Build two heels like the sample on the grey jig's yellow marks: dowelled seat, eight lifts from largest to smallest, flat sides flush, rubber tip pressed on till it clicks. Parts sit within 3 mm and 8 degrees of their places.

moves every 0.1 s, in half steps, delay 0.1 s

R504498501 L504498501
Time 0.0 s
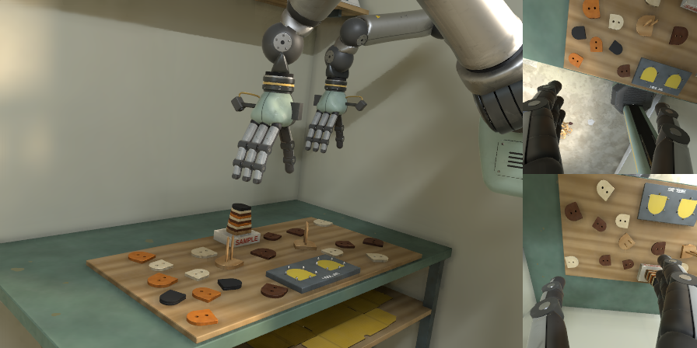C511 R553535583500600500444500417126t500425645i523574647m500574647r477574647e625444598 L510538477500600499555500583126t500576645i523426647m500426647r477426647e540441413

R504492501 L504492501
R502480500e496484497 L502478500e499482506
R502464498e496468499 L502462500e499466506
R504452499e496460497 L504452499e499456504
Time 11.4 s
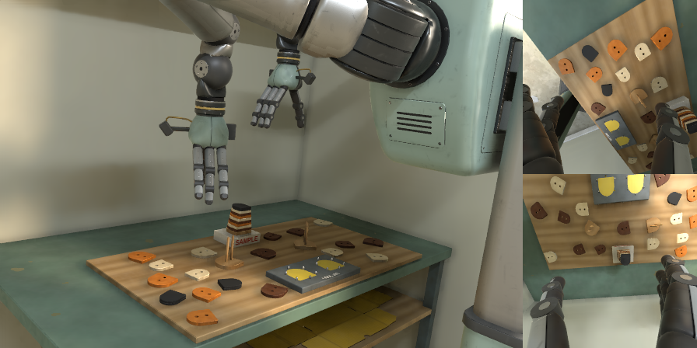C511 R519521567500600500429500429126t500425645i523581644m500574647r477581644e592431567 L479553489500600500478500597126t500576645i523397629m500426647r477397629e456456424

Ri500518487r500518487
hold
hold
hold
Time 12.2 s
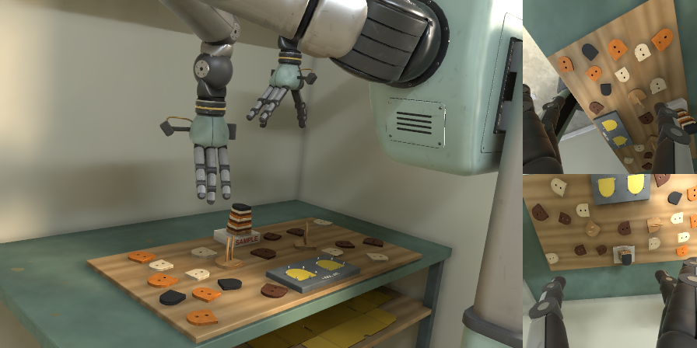C511 R520521567500600500428500431126t500427645i523599632m500571647r477599632e593431567 L479553490500600500472500596126t500573645i523397629m500429647r477397629e456456424

R542500514500516500500t500511500m500490500 L511498518498464500500t500489500m500510500
R550498515500520500500t500509500m500490500 L512498523498454500500t500491500m500510500e506490534
R554498518500522500500t500508499m500489499 L514498525500452500500t500493500m500510500e510482534
R556498518500522500500t500506499m500489499 L514498523500450500500t500494500m500511500e508488532
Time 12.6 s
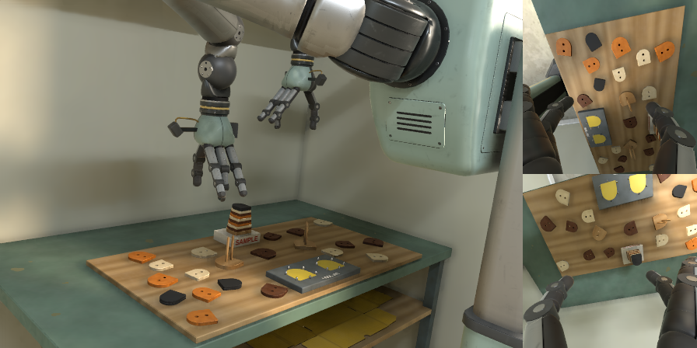C511 R529521571500600500419500441102t500439646i523599632m500558647r477599632e601431571 L481553495500600500445500584101t500561646i523397629m500442647r477397629e457455429

R554500516500522500500t500506500m500489500 L512498523500450500500t500494499m500511500e505500529
R554504516500522500500t500507500m500490498 L512498525500450500500t500493499m500511497e503502527
R556518516500522500500t500508500m500489494 L512500523500450500500t500493499m500511492
R556534518500522500500t500509500m500494497 L512500523500450500500t500492500m500511489
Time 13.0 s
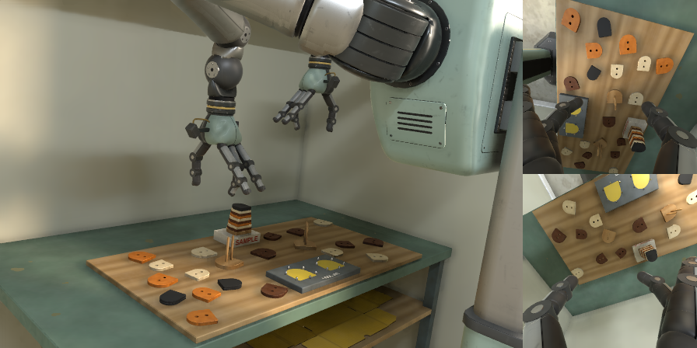C511 R541522575500600500410500456082t500445645i523599632m500545645r477599632e612433575 L483553500500600500418500557080t500554645i523397629m500456645r477397629e458454435

R554552518500522500500t500509498m500495494 L512498525500450500500t500491499m500510487
R554566516500520500500t500509495e533536520 L512498525500452498500t500491496m500510491
R554574516500520498500t500509492e533538520 L512500523500452498500t500491492m500509495e511488528
R554574516500522500500t500503499m500497498e533542520 L512498521500450500500t500491489m500503498e517484532
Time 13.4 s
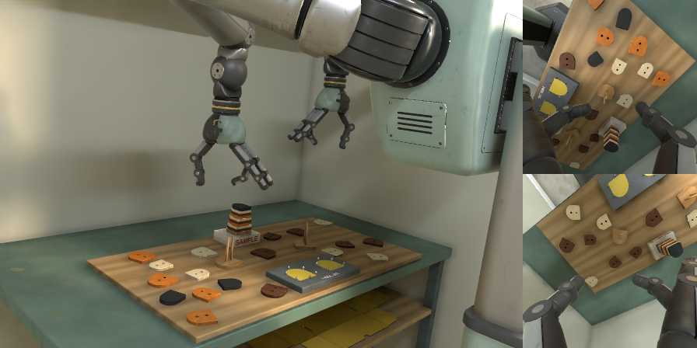C511 R553535579500600500404500471064t500456643i523599632m500537639r477599632e622440579 L486553506500600500403500523057t500544643i523397629m500470632r477397629e459456441

R556576514500522500500t500505503i500502499m500490497r500502499 L510498522500450500500t500491487m500503499e511494528
R554574514500522500500t500502497i500504497m500501500r500504497 L512500523500450500500t500490491m500502500
R554574516500522500500t500504498i500503497m500497499r500503497e539566519 L512510523500450500500t500491495
R554574516502522500500t500508496i500499501m500492498r500499501 L510522522500450498500t500499503m500502500
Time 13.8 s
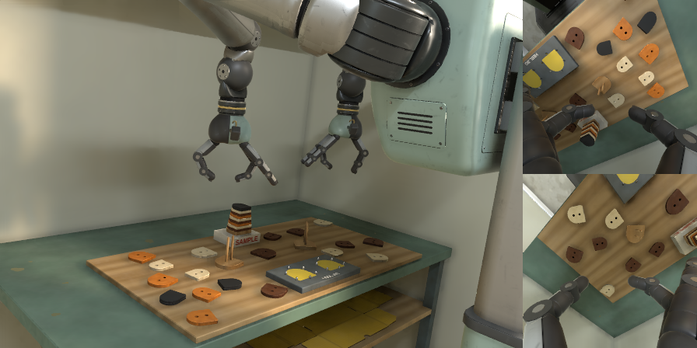C511 R564552583500600500401500488054t500461641i523601630m500533637r477601630e631449583 L488553511500600500401499484040t500532630i523397629m500474631r477397629e462454447

R554576516502522500500t500499497i500502498m500504501r500502498e543562510 L510542522500450498500t500501503i500504503m500508497r500504503
R552574516500522500500e542560506 L510560522500450500500t500503500i500500501m500501500r500500501
R552572516500522500500t500496498i500503497r500503497e538564503 L512570521500450500500t500499498i500499499m500499501r500499499
R554572516502522500500i500503497r500503497e539564499 L511572520500452500500
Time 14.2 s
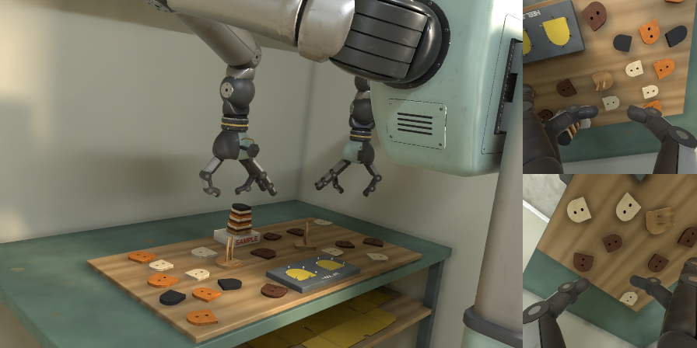C511 R576569588500600499400500505055t500463637i523600631m500536638r477600631e641464586 L490564517500600500414500448036t500532631i523399630m500478630r477399630e463462454

R556576514502522500500e542560495 L509572520500454500500t500498499
R554574514500522500500e534550494 L509568518502458500500t500496499m500499500
R548568513500520500500 L508554514502466500500
R545564512502518500500e522540492 L504542509500474500500e505546515
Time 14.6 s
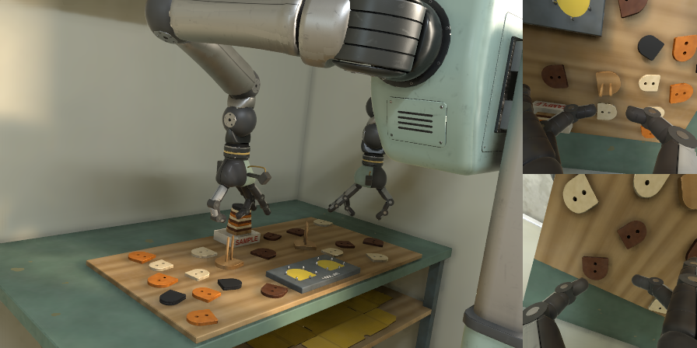C511 R588586592500600499402500522058t500462636i523600631m500537638r477600631e650476585 L493579522500600499437499423036t500529629i523398629m500475631r477398629e465473461

R537554509502514500500 L503528507502482500500
R529542507502510500500 L504516503502490500500
R517526505502508500500 L500504500500496500500
R512516500500506500500 L500502498500498500500
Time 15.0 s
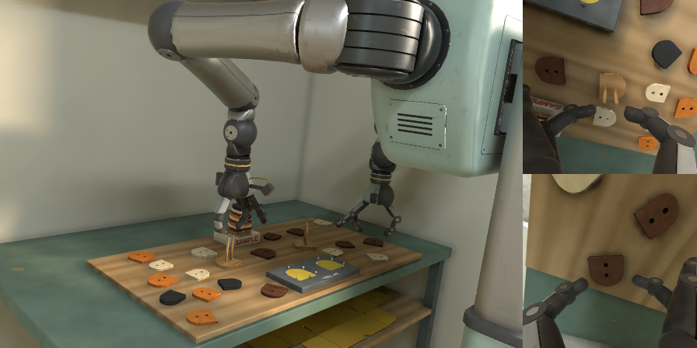C511 R595597594500600500405500531058t500461636i523600631m500537638r477600631e654483583 L493585524500600500446500416035t500527629i523398629m500475631r477398629e465480463

R504504499
R503500496 L501498496
hold
hold
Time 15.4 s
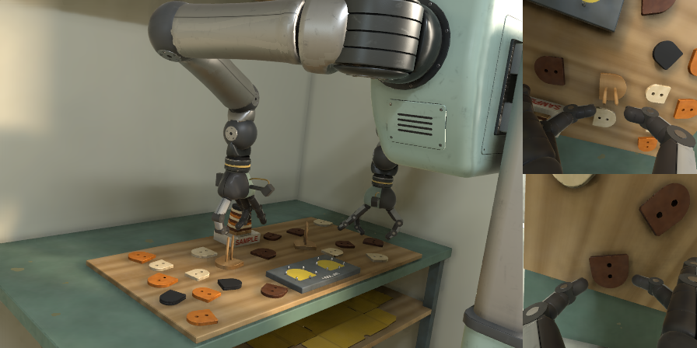C511 R596599595500600500406500533058t500461636i523600631m500537638r477600631e655484583 L493585523500600500447500415035t500527629i523398629m500475631r477398629e466481464

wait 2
R498496498 L498498498
R499496496 L497498495
R499496496
hold
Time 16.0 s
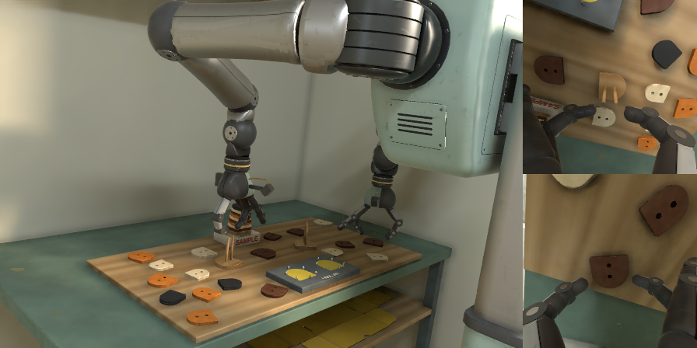C511 R596599594500600500406500533058t500461636i523600631m500537638r477600631e655484583 L493585523500600500447500415035t500527629i523398629m500475631r477398629e465480463

hold
hold
L502508498
L502516498500502500500
L502526498
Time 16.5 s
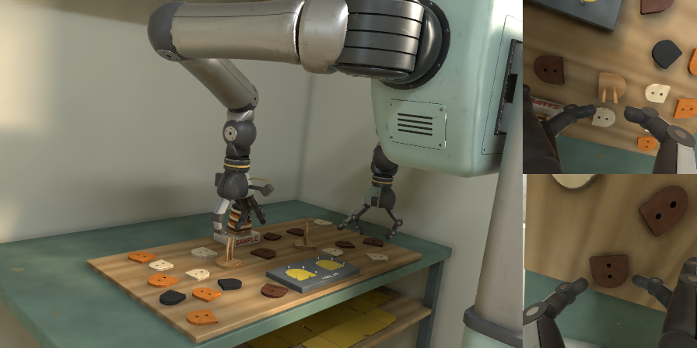C511 R596599594500600500406500533058t500461636i523600631m500537638r477600631e655484583 L493586523500600500447500415035t500527629i523398629m500475631r477398629e466481463

L500532498
L499530496
L501524496t500499500m500502500
L500518498t500496500m500505500
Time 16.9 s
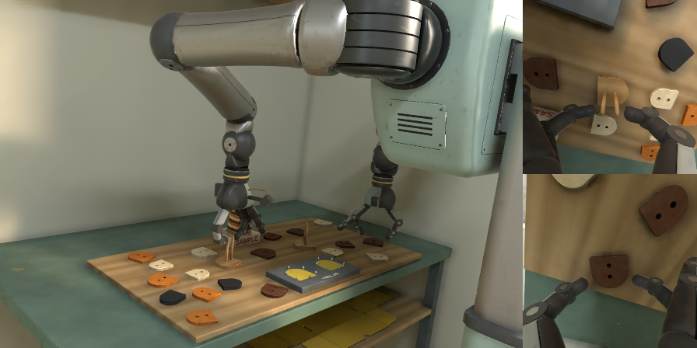C511 R596599594500600500406500533058t500461636i523600631m500537638r477600631e655484583 L493592523500600499446499416035t500527629i523398629m500475631r477398629e466485464

L500510498t500492500m500505500
Lt500496500m500505500
L501500496t500497500m500505500
Lt500498500
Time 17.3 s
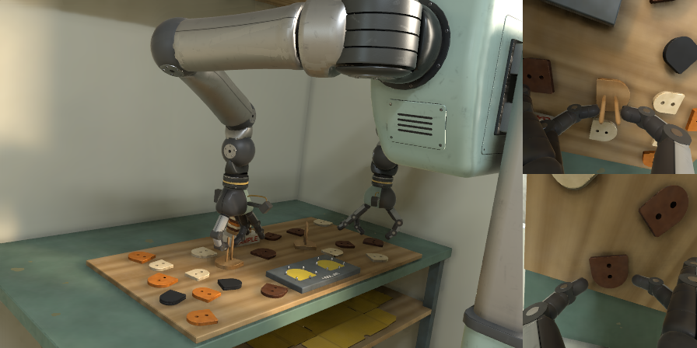C511 R596599594500600500406500533058t500461636i523600631m500537638r477600631e655484583 L493595523500600499446499416025t500522629i523398629m500480631r477398629e467487465

Lt500497500m500501500
L500500498t500500499i500500501m500504498r500500501
Lt500496497i500504504m500510495r500504504
L500498498t500493495i500506505m500515491r500506505
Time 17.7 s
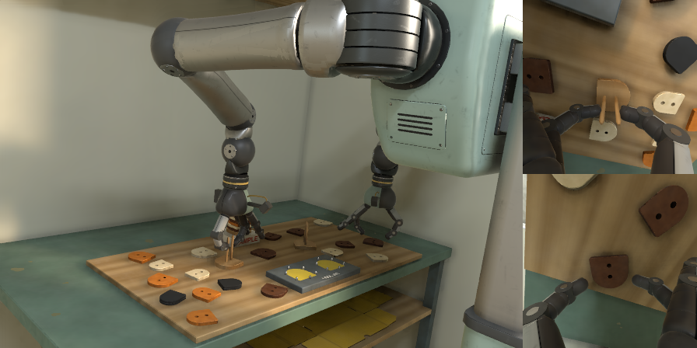C511 R596599594500600500406500533058t500461636i523600631m500537638r477600631e655484583 L493595523500600499446499416022t500522629i523397629m500482631r477397629e467487465

L501496496t500492495i500508506m500515492r500508506
L501492496t500490495i500507505m500515492r500507505
L500490498t500491496i500507505m500515493r500507505
L500484498i500507504r500507504
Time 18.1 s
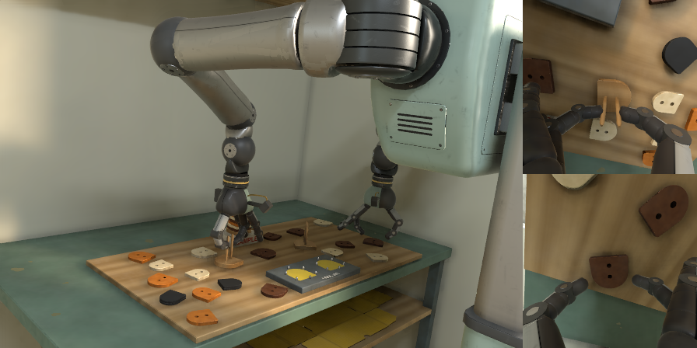C511 R596599594500600500406500533058t500461636i523600631m500537638r477600631e655484583 L493595523500600499446499416019t500521628i523406636m500484630r477406636e467487465

L500476498i500507504r500507504
L503462496500504500500i500507504r500507504
L509454494500512500500t500492497i500507504m500514493r500507504e498466498
L522460490500526500500i500506503m500513494r500506503
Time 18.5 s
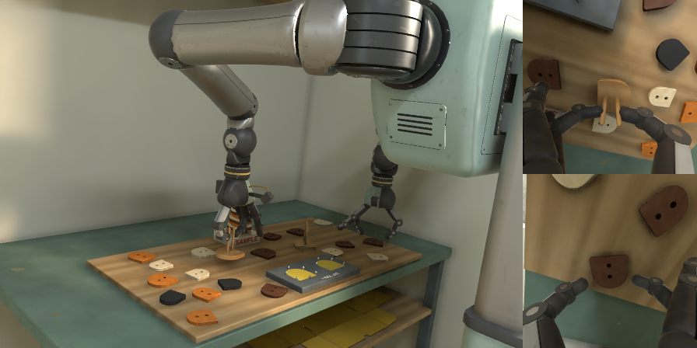C511 R596599594500600500406500533058t500461636i523600631m500537638r477600631e655484583 L494588523500600499444500417019t500521628i523414641m500484630r477414641e466484464

L535476486500542500500t500493497i500506503m500512494r500506503
L551490479500560500500i500505502r500505502
L563494477500576500500t500494498m500511495
L570498472500586500500i500502501r500502501e516484525
